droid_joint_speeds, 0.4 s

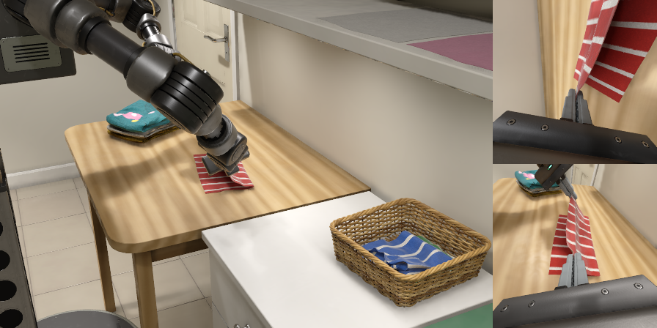R joints 54 54 -103 98 -2 13 -153, 471 -192 91, 28 82 -51, 94 -12 33, 2. L joints 70 14 -114 102 -47 -67 58, 531 71 91, 69 -8 -72, -70 20 -69, 2. Torso joints 863. Camera -36 -1467 691, 37 83 -40, 91 -42 -2

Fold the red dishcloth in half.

[-0.09, -0.05, -0.08, -0.01, 0.04, -0.05, -0.23, 1.00, 0.05, -0.06, -0.45, 0.04, 0.58, -0.06, -0.10, 1.00, 0.002]
